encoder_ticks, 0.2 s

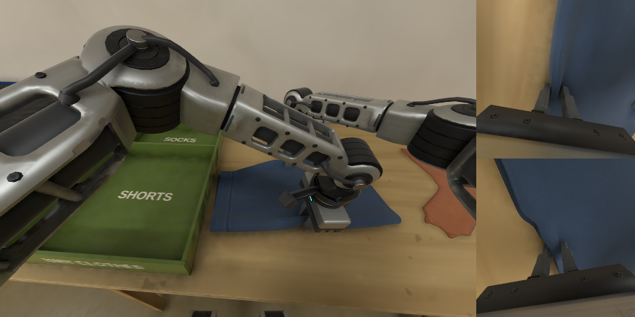R joints 90 25 -97 64 -83 89 -57, 540 -169 815, -12 -1 -99, -99 -9 12, 21. L joints 108 -21 -111 83 -75 67 9, 326 -167 816, 12 0 -99, 99 1 12, 21. Torso joints 300. Base. Head 0 40. Camera 124 0 1182, 76 0 -65, 0 -100 0
3075,2331,941,2772,1105,3065,1401,21,3278,1814,788,2992,1192,2814,2154,21,300,0,0,2048,2048,2505

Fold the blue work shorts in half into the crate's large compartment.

3074,2327,942,2763,1113,3076,1397,17,3277,1812,785,2992,1180,2813,2159,18,299,0,0,2048,2048,2506
